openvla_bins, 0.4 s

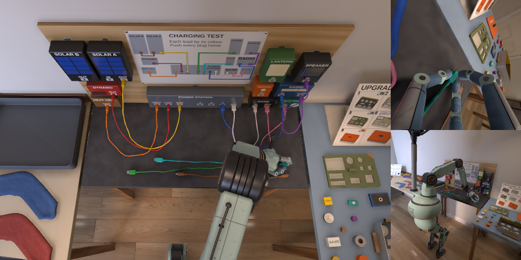R 364 137 1114, 81 21 56, 29 67 -68, 15, tips 0 -17 146, 11 7 145, -14 9 147. Base. Camera 1877, 1 -35 -94

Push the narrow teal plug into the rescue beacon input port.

119 127 128 128 128 128 27 128 128 128 128 128 128 128 128 128 128 128 128
